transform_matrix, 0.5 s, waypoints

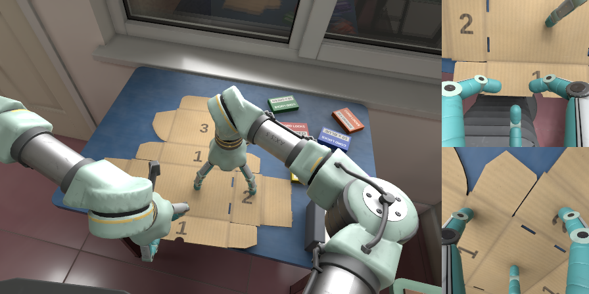R 543 -206 16, 0 0 -100, -100 -4 0, 141, tips 0 -78 147, 69 40 147, -69 37 147. L 383 -75 54, 24 0 -97, 50 -86 12, 45, tips 0 31 133, 27 -16 133, -26 -15 133. Base. Camera 194 -214 620, 58 4 -81, 10 -99 2
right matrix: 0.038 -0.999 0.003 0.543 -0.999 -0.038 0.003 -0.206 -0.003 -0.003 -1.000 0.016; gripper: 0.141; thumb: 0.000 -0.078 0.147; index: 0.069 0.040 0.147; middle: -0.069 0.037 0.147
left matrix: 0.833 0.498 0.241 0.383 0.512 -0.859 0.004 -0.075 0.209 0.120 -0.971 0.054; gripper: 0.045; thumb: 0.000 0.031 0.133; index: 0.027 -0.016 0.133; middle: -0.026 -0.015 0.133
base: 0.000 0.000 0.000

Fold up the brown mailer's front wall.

right matrix: 0.046 -0.999 0.009 0.540 -0.999 -0.047 -0.008 -0.208 0.008 -0.009 -1.000 0.002; gripper: 0.127; thumb: 0.000 -0.076 0.148; index: 0.065 0.034 0.149; middle: -0.065 0.042 0.147
left matrix: 0.646 0.719 0.257 0.377 0.745 -0.667 -0.003 -0.070 0.169 0.193 -0.966 0.048; gripper: 0.046; middle: -0.027 -0.016 0.133
